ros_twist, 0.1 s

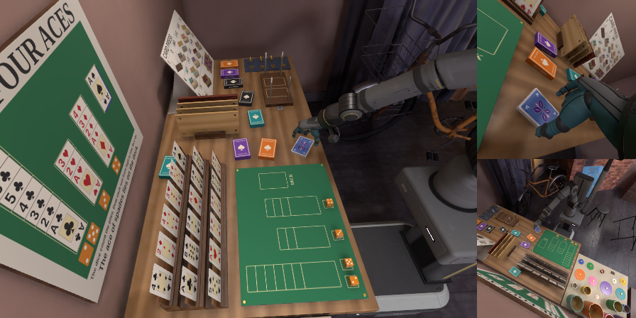R 465 -236 868, -5 -8 -100, 84 -55 0, 48, tips 13 -2 104, 13 81 106, 5 36 62. Base. Camera 702 379 1524, 1 -64 -77, -100 5 -4

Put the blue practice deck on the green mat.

twist: {linear: {x: 0.008, y: -0.007, z: -0.050}, angular: {x: 0.00, y: 0.00, z: 0.00}}
gripper: {position: 0.048}
thumb: {thumb_x: 0.000, thumb_y: 0.000, thumb_z: 0.000}
index: {index_x: 0.000, index_y: 0.000, index_z: 0.000}
middle: {middle_x: 0.000, middle_y: 0.000, middle_z: 0.000}
cmd_vel: {linear: {x: 0.000, y: 0.000}, angular: {z: 0.00}}
